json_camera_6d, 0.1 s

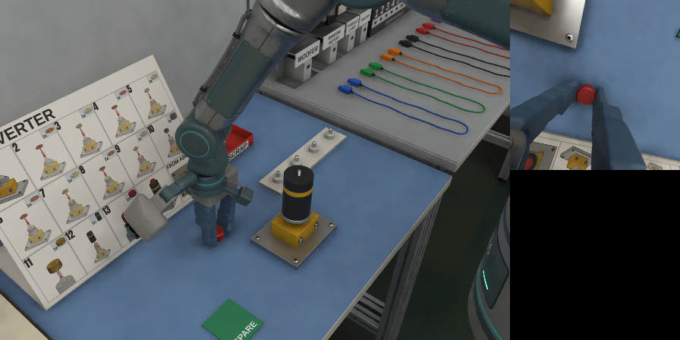R -84 128 998, -1 77 64, -63 49 -60, 28. Base. Camera 748, 1 -77 -64
{"arm": {"position": [-0.084, 0.128, 0.998], "rotation": [0.779, 0.403, -0.481, -0.627, 0.493, -0.603], "gripper": 0.028}, "base": [0.000, 0.000, 0.000]}

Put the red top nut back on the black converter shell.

{"arm": {"position": [-0.084, 0.121, 0.992], "rotation": [0.779, 0.404, -0.480, -0.627, 0.494, -0.602], "gripper": 0.018}, "base": [0.000, 0.000, 0.000]}
